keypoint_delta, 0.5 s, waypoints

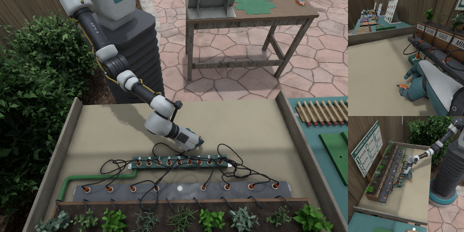R 71 713 368, 39 82 42, 72 1 -70, 15, tips 15 26 124, 15 68 125, 7 44 74, -10 40 66, -21 39 60. Base. Camera 758, -4 83 56, 100 4 0

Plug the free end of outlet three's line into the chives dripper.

R499512500498500503504500497t500500500i500500500m500500500r500500500l500500499 B500500500
